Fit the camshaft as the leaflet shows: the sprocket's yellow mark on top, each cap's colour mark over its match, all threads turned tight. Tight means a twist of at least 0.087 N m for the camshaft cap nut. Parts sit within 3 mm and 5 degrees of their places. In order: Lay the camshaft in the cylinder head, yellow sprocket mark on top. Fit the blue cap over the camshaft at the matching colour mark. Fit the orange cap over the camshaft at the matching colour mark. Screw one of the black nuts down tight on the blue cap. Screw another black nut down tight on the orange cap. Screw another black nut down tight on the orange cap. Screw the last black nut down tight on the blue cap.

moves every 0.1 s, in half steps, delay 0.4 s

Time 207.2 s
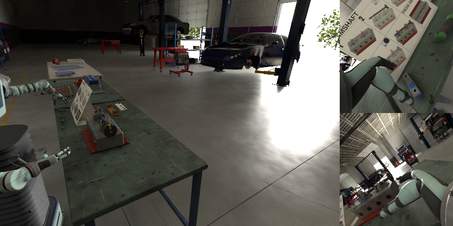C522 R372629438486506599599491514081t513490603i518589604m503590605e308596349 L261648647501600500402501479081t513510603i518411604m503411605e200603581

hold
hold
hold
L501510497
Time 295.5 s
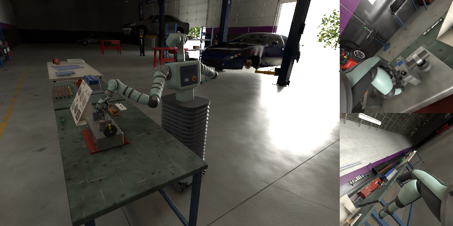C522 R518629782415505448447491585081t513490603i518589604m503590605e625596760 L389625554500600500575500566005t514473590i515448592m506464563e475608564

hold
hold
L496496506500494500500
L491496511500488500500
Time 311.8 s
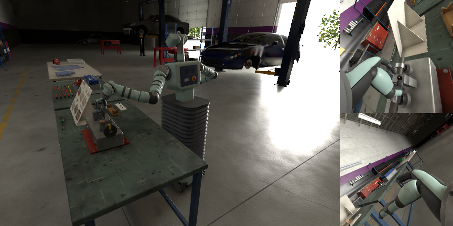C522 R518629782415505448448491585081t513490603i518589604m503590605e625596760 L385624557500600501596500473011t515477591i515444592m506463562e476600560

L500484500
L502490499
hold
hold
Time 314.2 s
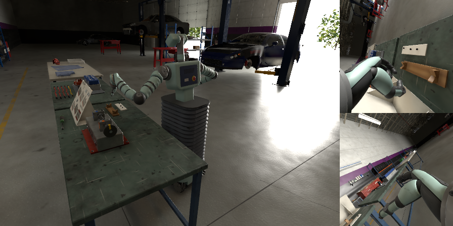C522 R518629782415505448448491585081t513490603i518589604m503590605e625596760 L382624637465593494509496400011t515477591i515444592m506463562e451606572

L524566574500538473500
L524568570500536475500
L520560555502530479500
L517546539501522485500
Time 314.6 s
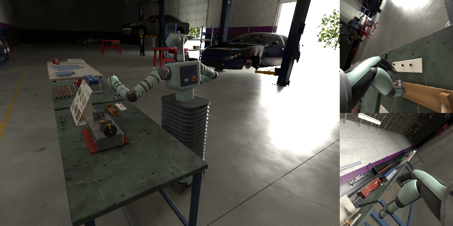C522 R518629782415505448448491585081t513490603i518589604m503590605e625596760 L387637657481598496477492403011t515477591i515444592m506463562e436605582

L511526520502512493500
L504508505
L502500499
hold
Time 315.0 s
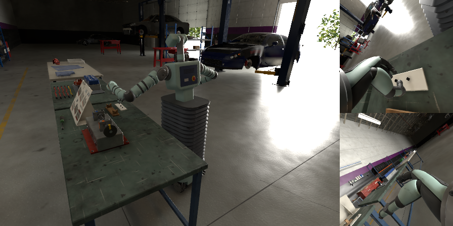C522 R518629782415505448448491585081t513490603i518589604m503590605e625596760 L391651671498600499453498412011t515477591i515444592m506463562e428610598

L501498497
hold
hold
L502498499
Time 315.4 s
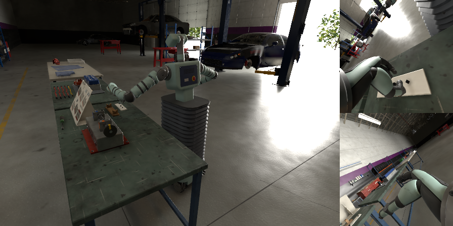C522 R518629782415505448448491585081t513490603i518589604m503590605e625596760 L392654673500600500450500413011t515477591i515444592m506463562e427612601

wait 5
L501502497500512500500e498506513
L501508497500526500500
L499516498500540500500
L499522498500550500500
L499524498500548500500
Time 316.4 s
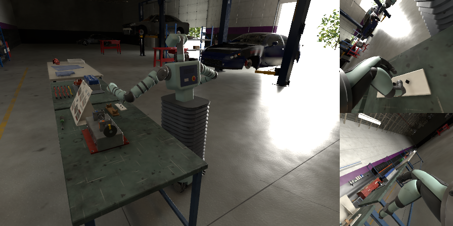C522 R518629782415505448448491585081t513490603i518589604m503590605e625596760 L392654673500600500449499414011t515477591i515444592m506463562e427613601

L501524497500542500500
L501524497500528500500
L501522497500514500500
L502514499
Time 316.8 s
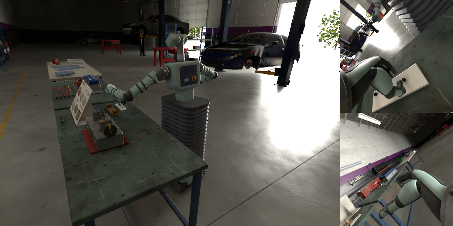C522 R518629782415505448448491585081t513490603i518589604m503590605e625596760 L392659673500600500424500434011t515477591i515444592m506463562e424613608

hold
hold
L501496497
hold
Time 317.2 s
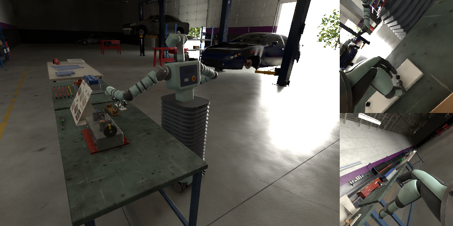C522 R518629782415505448448491585081t513490603i518589604m503590605e625596760 L392664672500600500414500449011t515477591i515444592m506463562e423614614

L501498497
L500500500
L500500500
hold
hold
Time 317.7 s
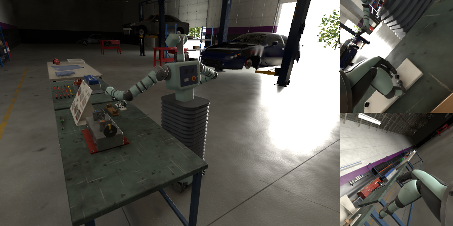C522 R518629782415505448448491585081t513490603i518589604m503590605e625596760 L392665672500600500414500449011t515477591i515444592m506463562e423614614

hold
L501498497
Lt499501499
L501500497
hold
Li499499501
Lt500500501
Lt501498501i500502501
Lt501496501i501504501
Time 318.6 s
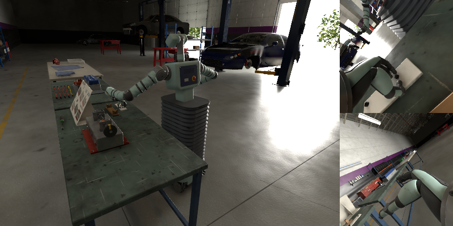C522 R518629782415505448448491585081t513490603i518589604m503590605e625596760 L392665672500600500414500449012t514478590i515444591m506463562e423614614

Lt501495500i501505501
Li500505500
Li500505500
Lt500498500i500505500
Lt500498500i501504501
Lt500498500i501504500
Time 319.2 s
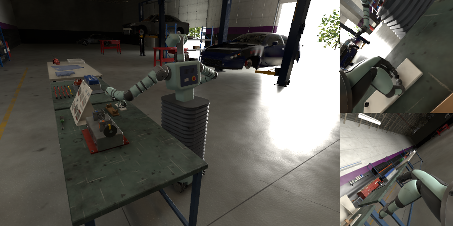C522 R518629782415505448448491585081t513490603i518589604m503590605e625596760 L392665672500600500414500449006t515474591i515448592m506463562e423614614

Lt500501500i500501500
Lt500498498i500502498m499500499
Lt500496497i500504497m500500497
hold
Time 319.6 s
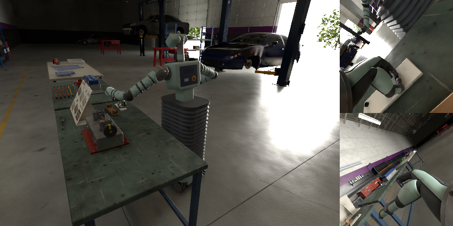C522 R518629782415505448448491585081t513490603i518589604m503590605e625596760 L392665672500600500414500449001t515472591i516454592m506463562e423614614

Lt500496499i500504499m500500497
Lm500500497
hold
Lt501495498i501504498m500500497
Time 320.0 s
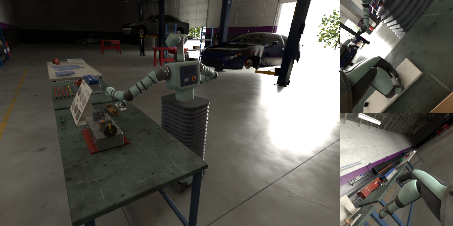C522 R518629782415505448448491585081t513490603i518589604m503590605e625596760 L392665672500600500414500449000t515471589i516455591m505463560e423614614

hold
Lm500500498
Lm500500498
hold
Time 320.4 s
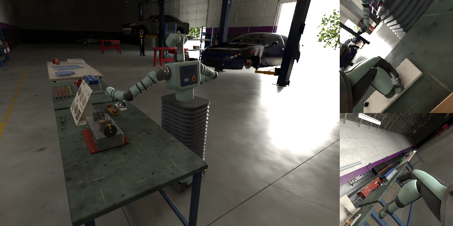C522 R518629782415505448448491585081t513490603i518589604m503590605e625596760 L392665672500600500414500449000t515471590i516455591m506463557e423614614

hold
Lm500499499
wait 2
L501480497
L501458496501496502500
L499436484499480504500
L495420466499462511500e511472429
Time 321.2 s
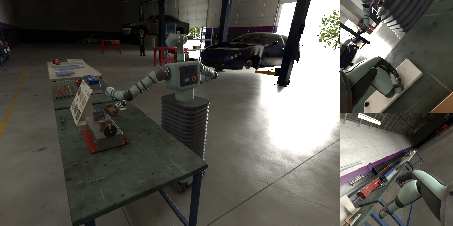C522 R518629782415505448448491585081t513490603i518589604m503590605e625596760 L392665672500600500414500449000t515471590i516455591m506462553e423614614

L492414444501450516500e526468405
L491414427503444522500e538462395
L490418417504444526500e551464396
L488424411505446528500e562474406
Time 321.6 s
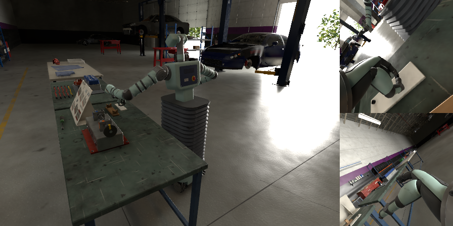C522 R518629782415505448447491585081t513490603i518589604m503590605e625596760 L392657671498600499418498443000t515471590i516455591m506462553e422610609

L485430408507446529500e573490420
L486436404511446528500e582504434
L487442399514446525500e588518447
L485446395516444524500e590526459
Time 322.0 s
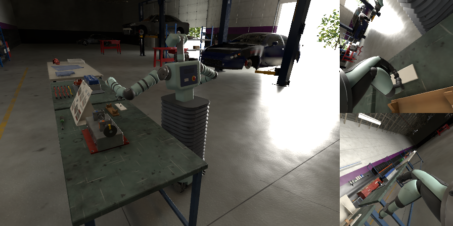C522 R518629782415505448447491585081t513490603i518589604m503590605e625596760 L389639656482598497448488416000t515471590i516455591m506462553e431603587

L485452394517444522500e584532473
L484458392521444519500
L484464390526444515500
L483468388526442510500
